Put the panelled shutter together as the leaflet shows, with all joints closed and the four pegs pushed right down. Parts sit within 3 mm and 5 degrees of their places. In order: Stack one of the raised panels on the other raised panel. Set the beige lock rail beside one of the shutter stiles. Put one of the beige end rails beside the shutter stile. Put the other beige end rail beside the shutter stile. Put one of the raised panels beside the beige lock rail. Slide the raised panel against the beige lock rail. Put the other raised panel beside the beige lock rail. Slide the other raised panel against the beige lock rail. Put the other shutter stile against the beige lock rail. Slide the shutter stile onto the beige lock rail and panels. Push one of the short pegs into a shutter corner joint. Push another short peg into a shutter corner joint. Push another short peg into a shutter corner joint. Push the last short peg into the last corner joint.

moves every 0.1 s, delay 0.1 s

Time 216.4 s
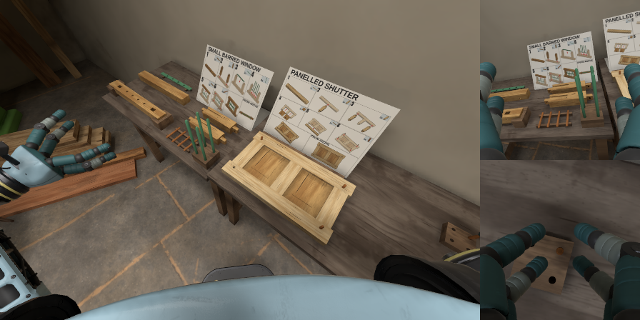C556 R692641278523584549591500458025t519479631i519521631m481521631r481479631e607592226 L413575319553507584581526447112t519566631i519434631m481434631r481566631e422611220

R502515506501501500500
R502521506
R501522505
R500519502
R499512500
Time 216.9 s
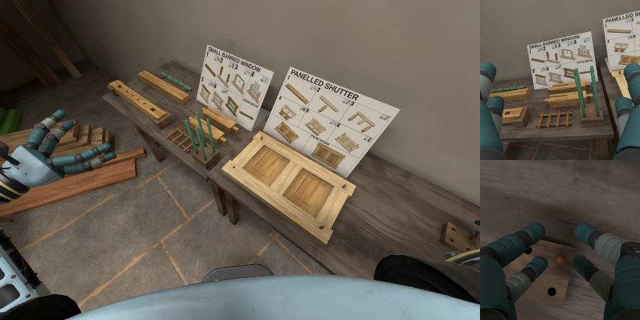C556 R693647280523584550590501457025t519479631i519521631m481521631r481479631e608592230 L413575319553507584581526447112t519566631i519434631m481434631r481566631e422611220

hold
R499501500
Rt500505500i500495500m500494500r500505500
hold
Rt500505500i500495500m500494500r500505500
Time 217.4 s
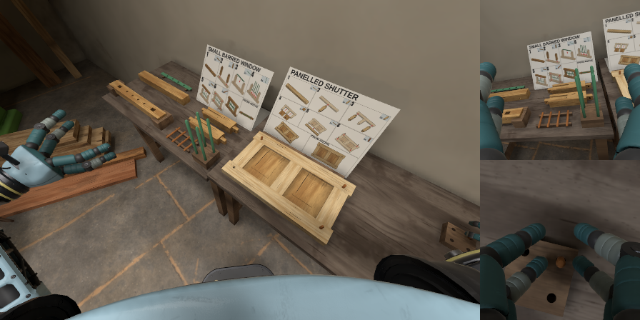C556 R693651281523584550590500457023t519480631i519520631m481520631r481480631e608592231 L413575319553507584581526447112t519566631i519434631m481434631r481566631e422611220

Rt500505500i500495500m500494500r500505500
Rt500505500i500495500m500494500r500505500
Rt500505500i500495500m500494500r500505500
Rt500505500i500495500m500494500r500505500
Rt500505500i500495500m500499499r500500499
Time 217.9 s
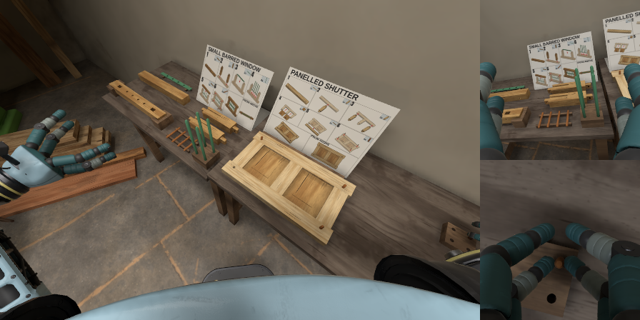C556 R693651281523584550590500457007t519489631i519512631m481511632r481487631e608592231 L413575319553507584581526447112t519566631i519434631m481434631r481566631e422611220

Rt500505500i500495500r500500499
Rt500504500i500495500
Rt500502498i500496498m500492497r500507498
Rt500505497i500491495m500486495r500513496
Rt500502498i500496497m500492498r500507498
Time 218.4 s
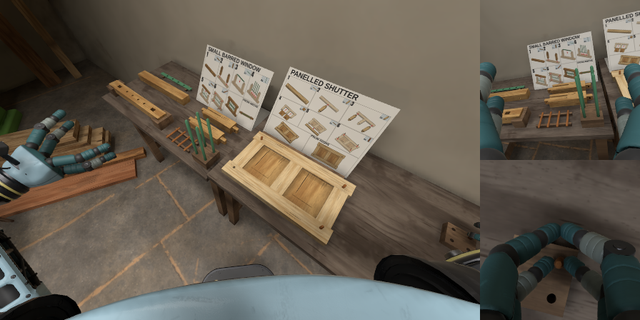C556 R693651281523584550590500457000t519494631i519507632m481511631r481487631e608592231 L413575319553507584581526447112t519566631i519434631m481434631r481566631e422611220

Ri500497498
hold
hold
R499495499
R499491499
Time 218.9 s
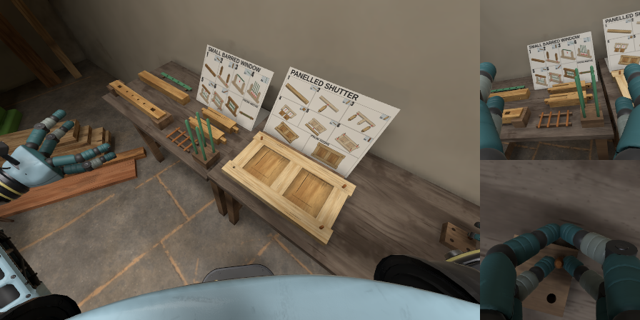C556 R693651281523584550590500457000t519494630i519507630m481510632r481488631e608592231 L413575319553507584581526447112t519566631i519434631m481434631r481566631e422611220

R499482499
R499474500e501496489
R497462500
R491454502500499500500
R473461506500497500500i500497499
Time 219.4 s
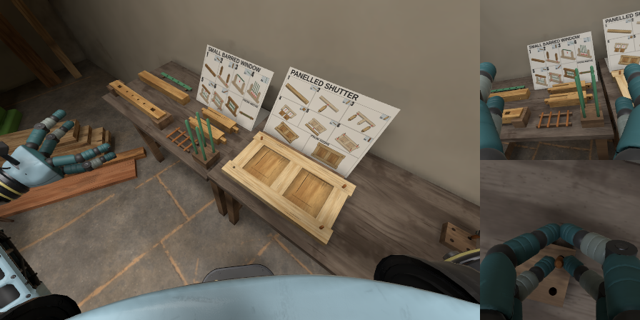C556 R693643281523584549590500457000t519494630i519507630m481510632r481488631e608591228 L413575319553507584581526447112t519566631i519434631m481434631r481566631e422611220

R455475511500494500500
R442489514500493500500
R436497516501492501500
R433500517501492501500
R433502517501491501500
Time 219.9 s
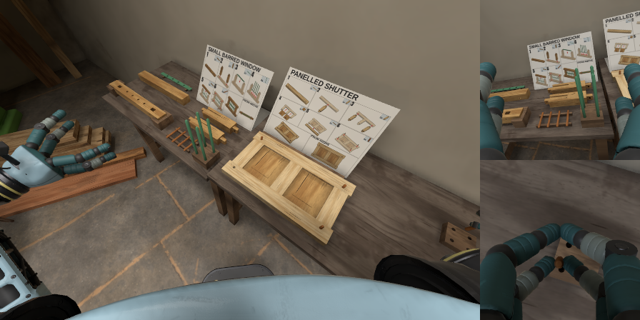C556 R676632285521584550593499463000t519494630i519507630m481510632r481488631e599597219 L413575319553507584581526447112t519566631i519434631m481434631r481566631e422611220

R433502517500491501500
R433502517500491501500
R433502517501492501500e472508486
R433502517501492501500
R433503517501492501500
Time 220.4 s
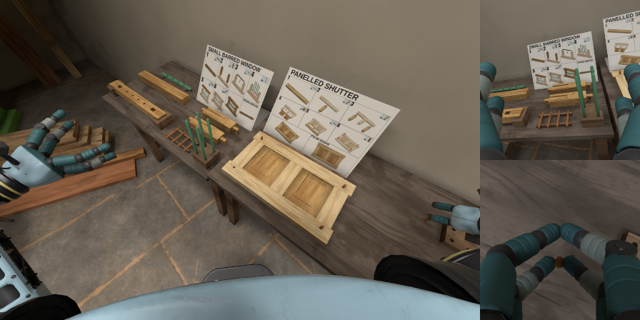C556 R648633293515584552597499474000t519494630i519507631m481510632r481488631e586603213 L413575319553507584581526447112t519566631i519434631m481434631r481566631e422611220

R433503517500491501500
R434502517500491501500
R434502517500491501500
R434502517500492502500
R434502517501492501500
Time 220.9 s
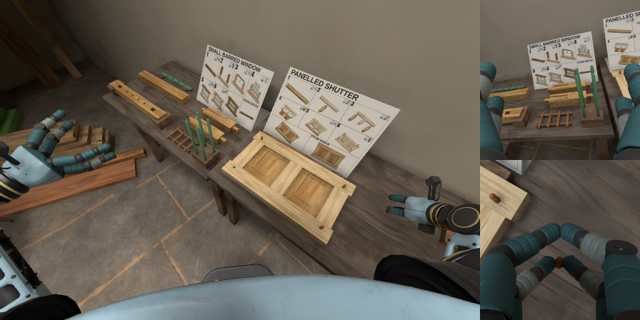C556 R621634300509584554599499485000t519494630i519507631m481510632r481488631e575605209 L413575319553507584581526447112t519566631i519434631m481434631r481566631e422611220

R434502517501492501500
R434502517500492501500
R434502517500492501500
R434502517500491501500
R435502517500491501500e484504505
